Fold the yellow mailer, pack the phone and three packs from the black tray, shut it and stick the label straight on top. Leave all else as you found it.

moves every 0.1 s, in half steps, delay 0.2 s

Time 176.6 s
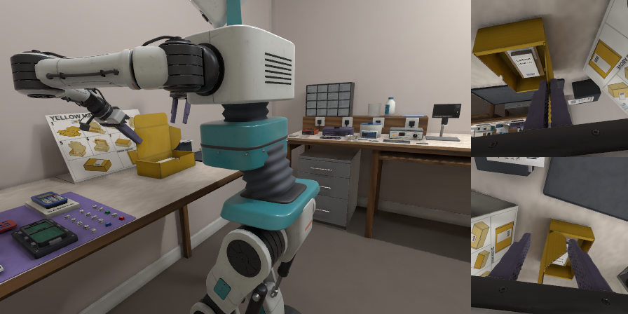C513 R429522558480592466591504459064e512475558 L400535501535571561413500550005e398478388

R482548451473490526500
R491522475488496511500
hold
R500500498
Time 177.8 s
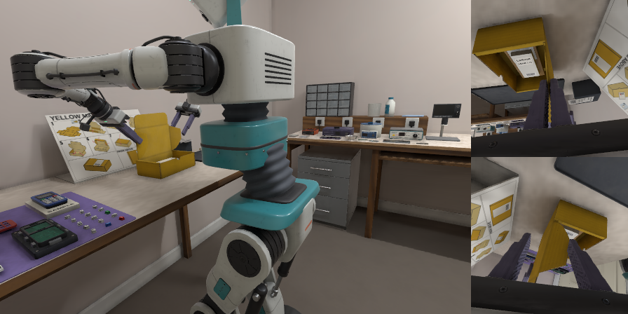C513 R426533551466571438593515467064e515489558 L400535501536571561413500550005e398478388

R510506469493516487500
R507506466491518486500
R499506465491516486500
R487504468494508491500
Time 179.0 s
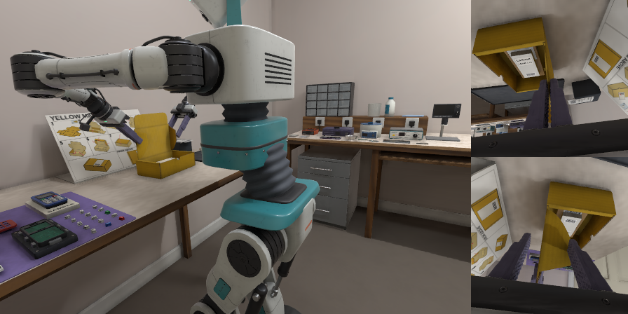C513 R423535538467571438588500453064e517492558 L400535501535571561413500550005e398478388

hold
hold
R497500496
R485498487
R473498477
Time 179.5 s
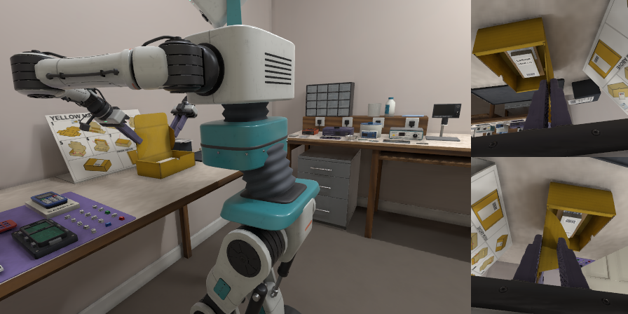C513 R423535539467571438588500452027e518492558 L400535501535571561413500550005e398478388

R478498482
hold
hold
R500500500500500500474
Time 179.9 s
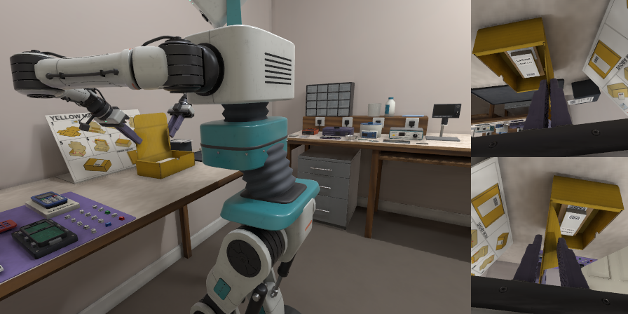C513 R420534535467571438588500453026e514491557 L400535501535571561413500550005e398478388

hold
hold
hold
hold
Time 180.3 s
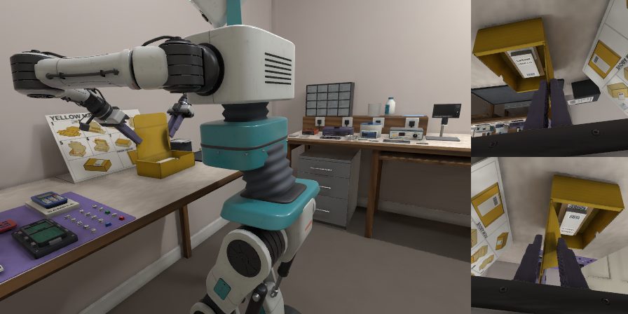C513 R420534535467571438588500453017e514491557 L400535501535571561413500550005e398478388

hold
hold
hold
R500500498500500500525 L498500500500498500525
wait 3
R500502500
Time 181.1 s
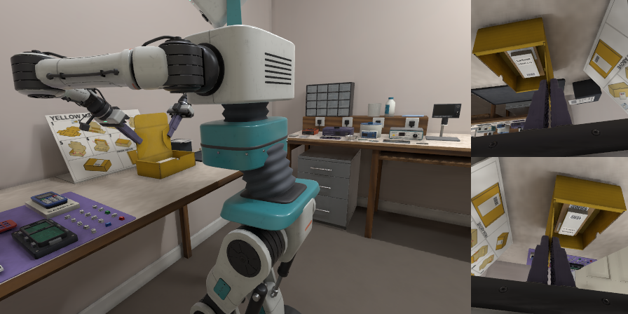C513 R419534536467571438588500453005e514491557 L400535501536571561414500551005e398478388

hold
R513500524 L494500491
R534500564 L486500472e499494476
R539482578509492504540 L479500459500498500500
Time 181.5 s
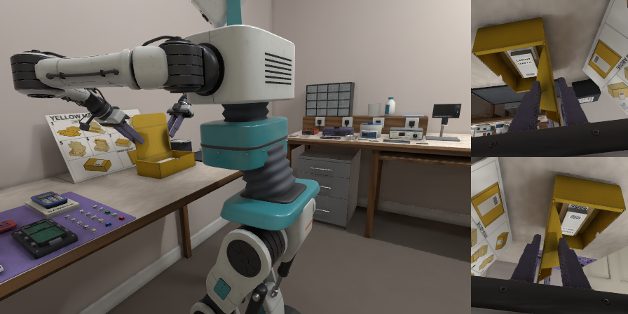C513 R420534535467571438588500453030e514491557 L400534501535571561413500550030e398478388

R528452554524474507540 L477500458
R515430532533462510540 L472498463500500500470
R506424521537458511540 L466494472
R506428517537458511538 L461492490
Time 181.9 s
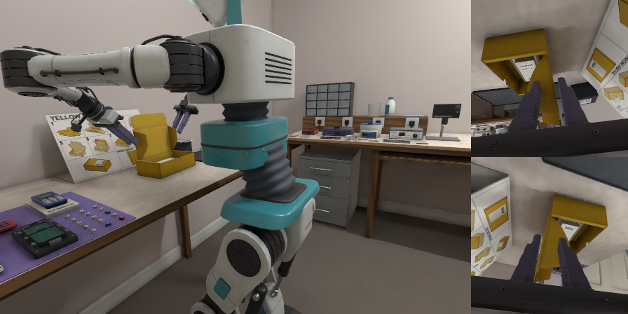C513 R426529549470575441592506461030e515487558 L396534493535571562413500549030e398477381

R505430513535458509500 L459488509
R499434506535456509500 L468488525
R495442495534456507500 L489486535500498500500
R488454482532454506500 L506486540
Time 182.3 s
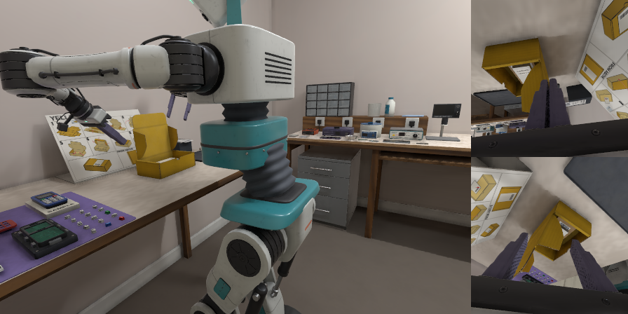C513 R428513553480587455598520496080e509474556 L388532491535571562413500549000e398478382

R481466467527452504500 L518488539
R471480451527452503500 L526490537
R464490436524452499500 L530492537
R460498427524452497500 L531492539
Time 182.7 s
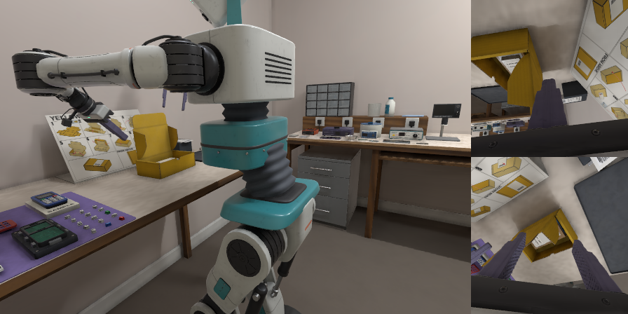C513 R425502549488595472591522536080e501465551 L388530499535571562413500549000e398477390

R457502423524450497500 L528492537e504486528
R457504421522450497500 L530490537
R455504422522450499500 L530490537
R465504440518462500500 L522494528
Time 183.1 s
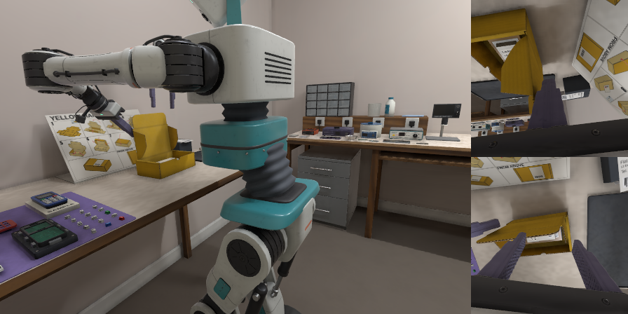C513 R417501533498599488570510571080e489460541 L395528507535571562413500549000e398475396

R484502473508482500500 L509496512
R497500496 L503498504
hold
L500500500
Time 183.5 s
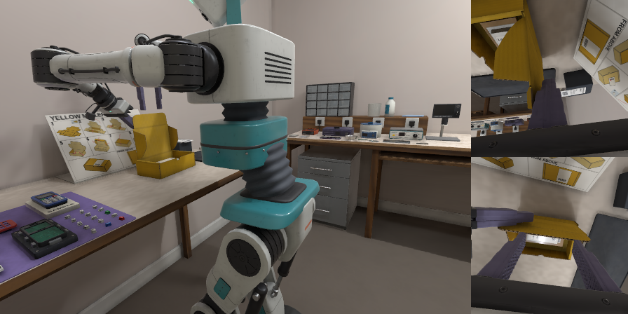C513 R410502521500600501548499588080e481458530 L399526513534571562413500548000e399473400

hold
R500502500
R495514503
R489526504
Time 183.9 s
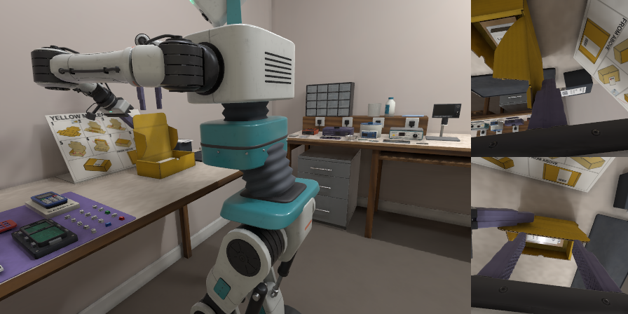C513 R410502521500600500548500588080e481458530 L399526513534571562413500549000e399473400

R498524498
R514514491
R532508485e523500530 L507500496
R541512479e532494534 L511502496
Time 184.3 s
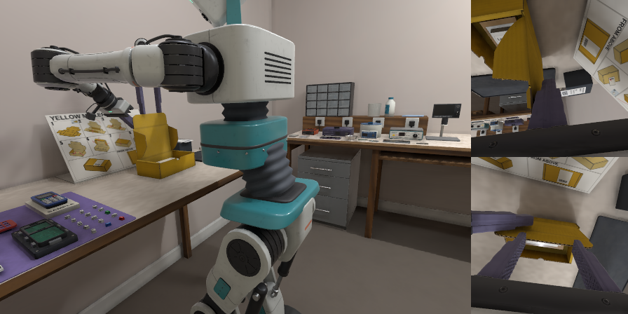C513 R409506521500600500548500588080e480460531 L399526513534571562413500548000e399473400

R541516479e531494532 L509502496
R535520482e524500526 L507500496
R533522483 L505500497
R534528485 L505502497
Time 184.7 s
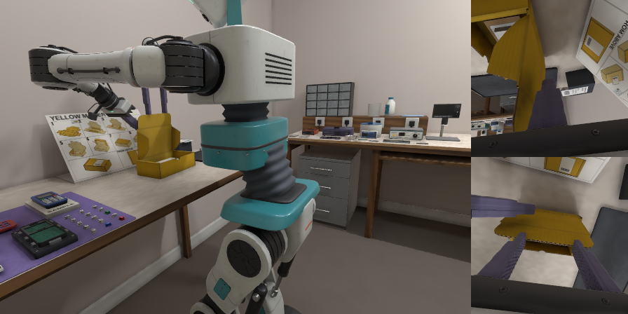C513 R417507517499600501548500588080e487458537 L402526512534571562413500548000e399473398

R533538483 L507502496
R532550485 L511504494
R526562488 L509504494
R517564492 L507504496
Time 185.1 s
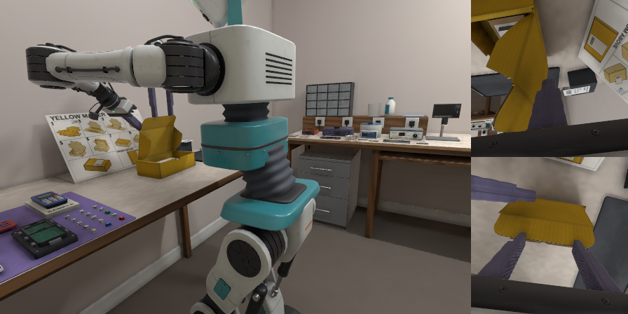C513 R425510512499600501548500588080e491459542 L404526511534571562413500549000e399473397

R508554498504500507500 L511502496
R500546502509500514500 L513502493
R500536502509500514500 L513504493
R500530502506500511500 L517506492
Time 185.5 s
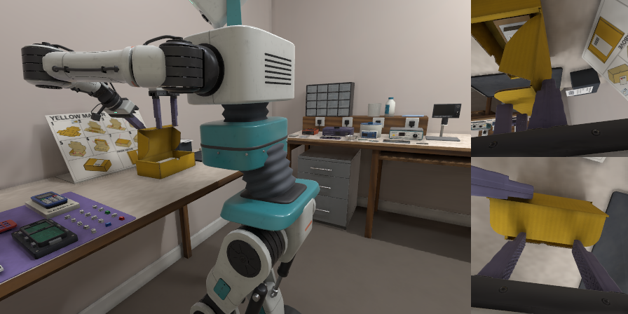C513 R428522511495600503548500588080e495465546 L406527509534571562413500548000e398473395

R500528502506500511500 L518508490
R504530499506500511500 L522510489
R518538490507500513500 L533518483
R531550483507502515500e524530519 L544530476
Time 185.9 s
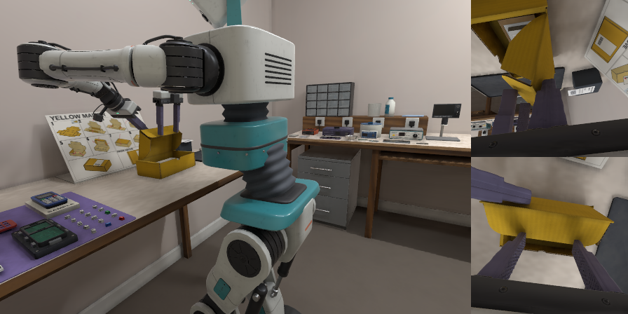C513 R429528510486599508548500588080e498468549 L409527508534570563412499548000e398472392

R531560483510502516500 L546540476
R526564488510500516500 L540546477
R520558490507500513500 L533546481
R516548490504500509500 L523540485e500506498
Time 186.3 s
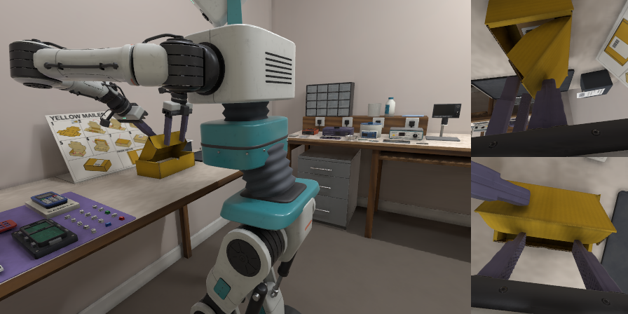C513 R435539507475596514548499588080e502473553 L417533504534570563412499548000e398473388

R511532494 L514532491
R507518496 L509526494
R506512499 L509524494
R510510498 L509522494
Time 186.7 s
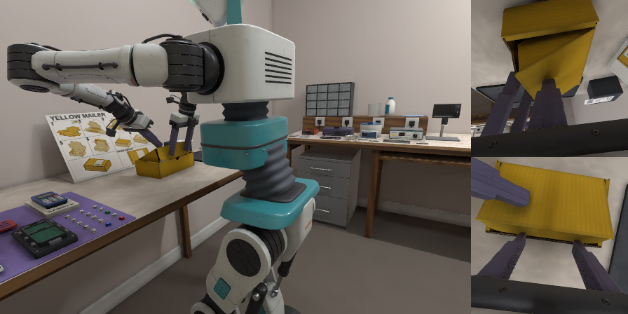C513 R439548505470594516548500588080e504479554 L421541501534570562412500548000e398474386

R523500493 L507526494
R535488493 L505530497
R539478508 L504530497
R535476521 L502528498
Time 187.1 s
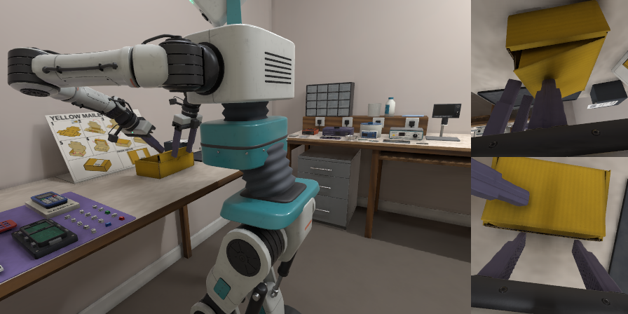C513 R443549504470594517548500588080e505479554 L423546500534570562412500548000e398477386

R520484516 L500522500
L500516500
L500512500
L500512500
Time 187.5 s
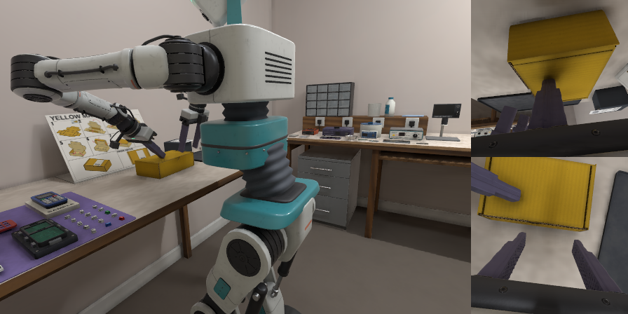C513 R449545506470594516548500588080e511477557 L424551500534571562413500548000e398480387

R500502502 L500512500
hold
L500512498
hold
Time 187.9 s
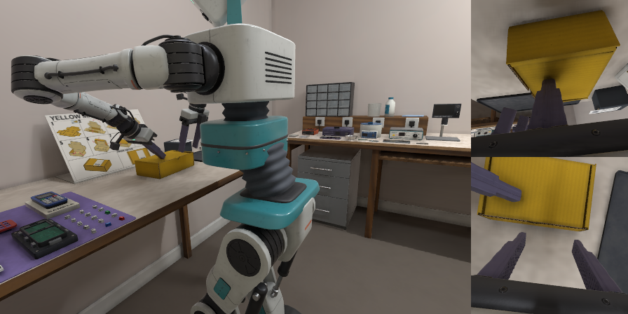C513 R449545506470594517548500588080e511477557 L424551500534570563413499548000e398480387

hold
R511490551500500500465 L499500496
R521482600 L499486496
R526480617498502500500 L500474502
R526480615496504503500 L498468502496500503500
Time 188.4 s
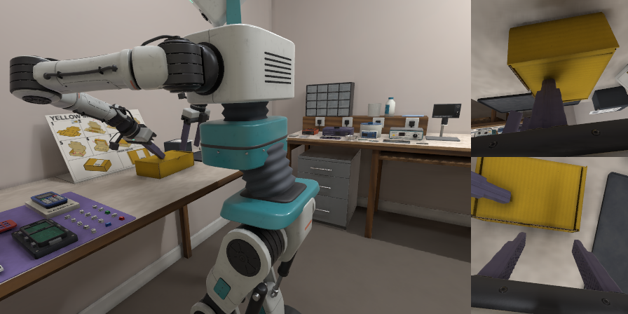C513 R450544514470594517548500588080e516477559 L423551499534570562413500548000e398480386

R518484615491510506500 L494472501493500504500
R508492615482518512500 L493478504489500506500
R498500609471526518500 L489482504489500506500
R490504600464532524500 L489486504487500507500
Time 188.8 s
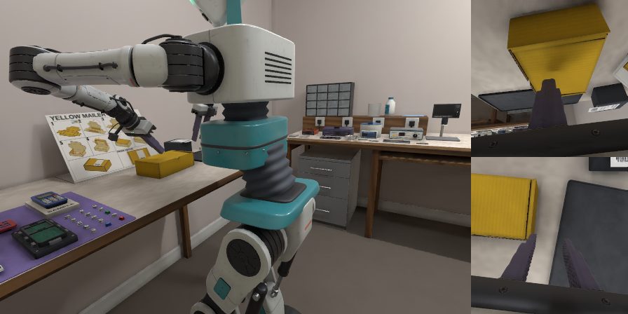C513 R455540540467594512553507585045e542476563 L423545500533574559412500548000e398475387

R483508587463534526500 L488490502487500507500e506466527
R481512575463536526500 L488492502487500507500
R479512568461536527500 L488492502487500507500
R477512564461536529500 L489494504487498507500
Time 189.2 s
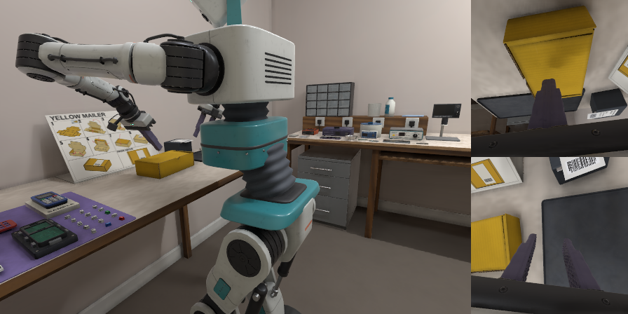C513 R453542561452588496567539563045e559479561 L420542501529580552413500548000e398468393

R476514562463536528500 L489496504488500509500
R478514562463534526500 L488496502488500509500
R479512564461534527500 L488494502487500507500
R476512562461536527500 L489494504487500507500
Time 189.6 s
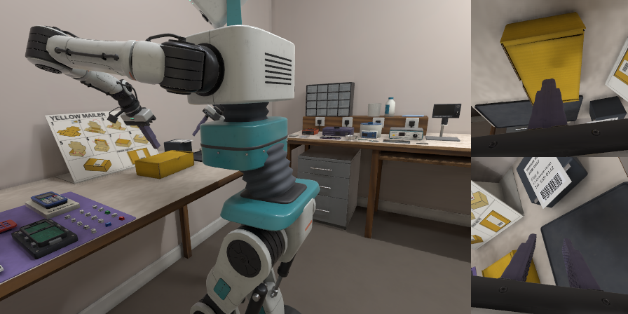C513 R448544575433573488568568528045e563482560 L418541501524587544412500548000e400463399

R476514562461536527500e484526501 L489494504487498507500
R479512557464532524500e485526499 L490496502487498507500
R489508535479520515500e490518500 L494498501
R496502511493508506500
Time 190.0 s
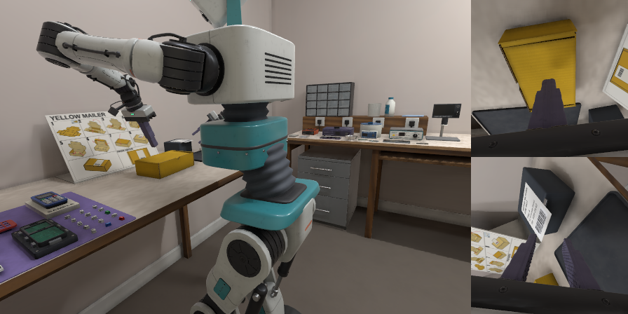C513 R443547590417554488555582488045e561487560 L415539502519592535412500547000e402460405

hold
hold
hold
hold
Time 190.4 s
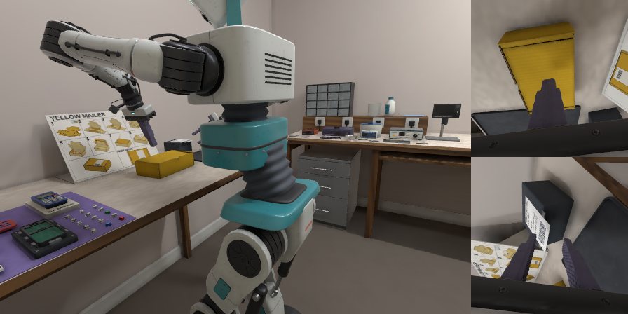C513 R442548592414549490550584479045e559490560 L415539502518593533412500547000e403459407

hold
L500500502
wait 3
R479502498
R458502494
